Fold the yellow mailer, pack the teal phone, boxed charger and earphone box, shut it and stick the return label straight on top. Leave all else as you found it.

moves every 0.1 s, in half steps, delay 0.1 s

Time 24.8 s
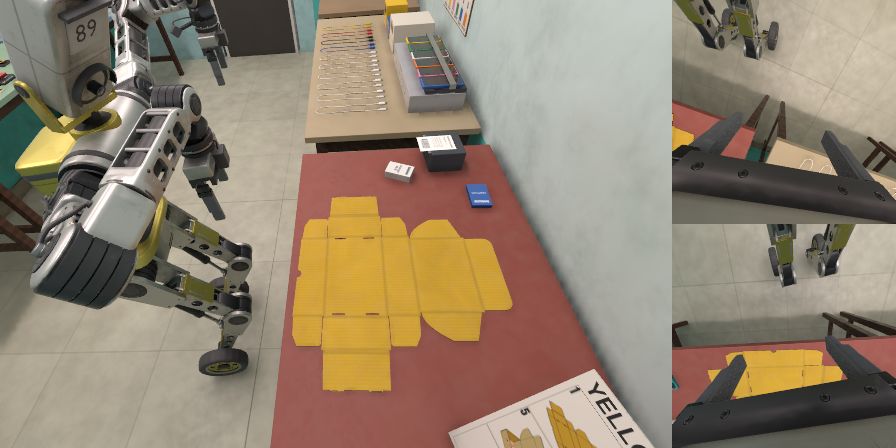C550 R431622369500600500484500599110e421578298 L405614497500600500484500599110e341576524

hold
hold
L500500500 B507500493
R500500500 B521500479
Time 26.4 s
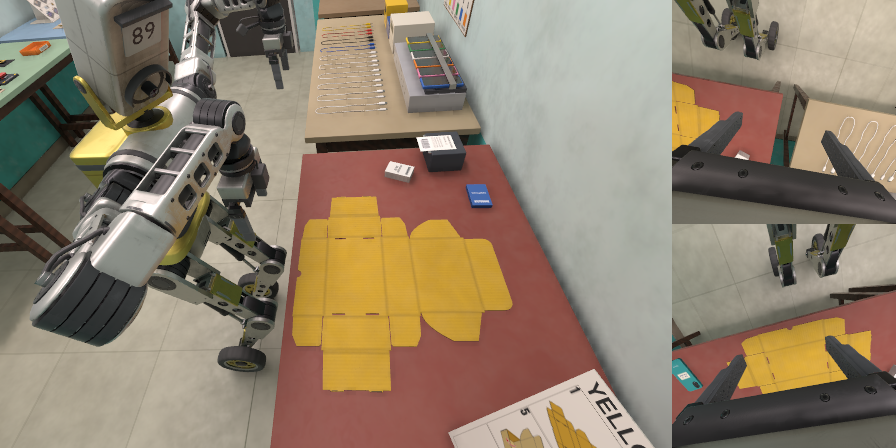C550 R452622355500600500505500600110e428578288 L454613486500600500505500600110e397576525

hold
L500500500
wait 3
L501502502500496500500
L505504504499492498500
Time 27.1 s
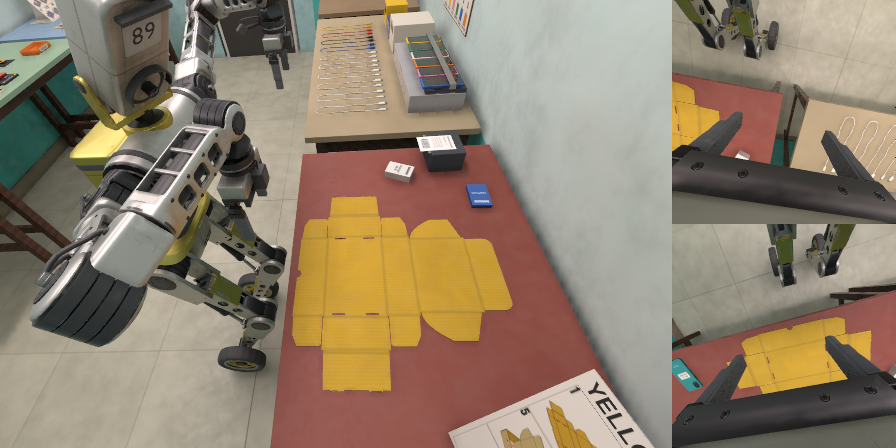C550 R452622355500600500505500600110e428578288 L454613485500600500505500600110e397576525

L508506507496486498500
L511508512495480496500
L515512514495472496500e504528512
L518514514492466496500e507534512
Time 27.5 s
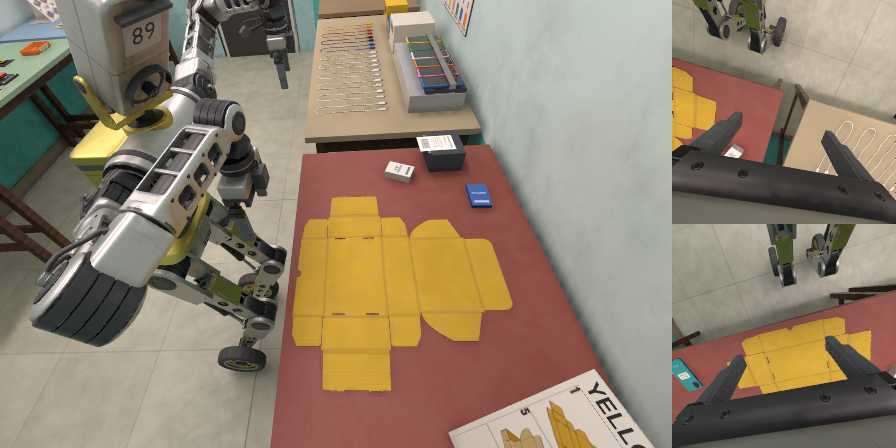C550 R452622355500600500505500600110e428578288 L457615488503600497489503599110e397580527

L522518516490462497500e505538514
L525522516490456497500e510542513
L528528517490452497500e510546513
L532532516489448498500e514550512
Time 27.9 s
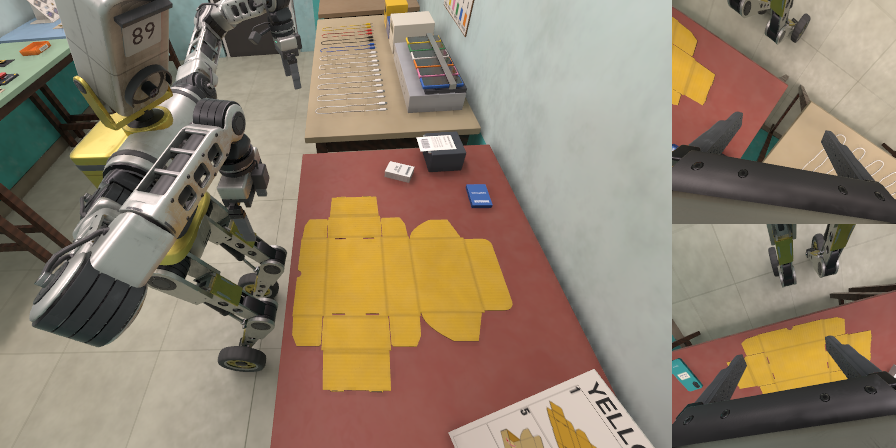C550 R452622355500600500505500600110e428578288 L461619491506599491463510592110e398586529

L535536513486444498500e517556510
L537540509484440502500e522562509
L542544506485438504500e528562504
L546548501484436505500e533562500
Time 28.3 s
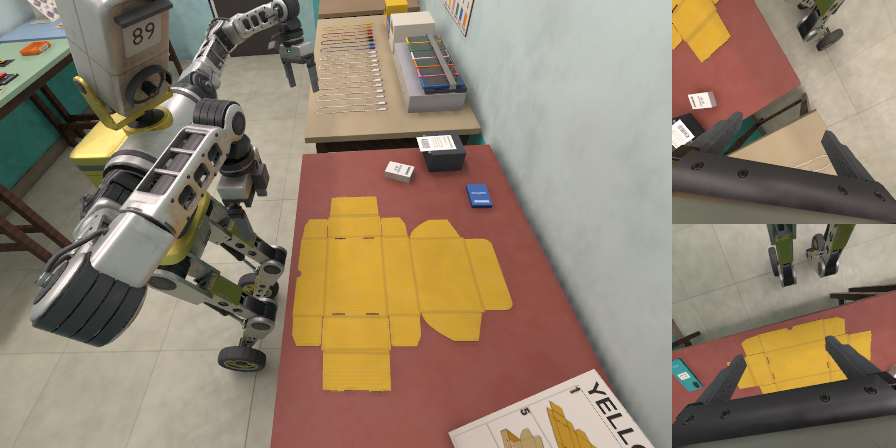C550 R452622355500600500505500600110e428578288 L469627493511598484428519567110e402598531

Re499500498 L548552491483436508500e536564498
L551552484484434509500
L555552476486434508500
L556554468486436511500
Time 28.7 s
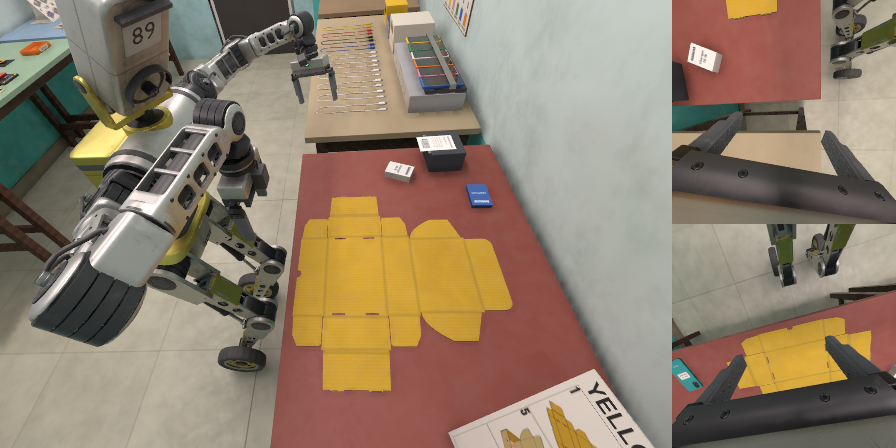C550 R452622355500600500505500600110e428578288 L480638491514597479404519522110e410612531

L559550458487436512500e559552475
L557550449488438511500e558544471
L557546442490438510500e559544465
L556542435491440512500e563540460
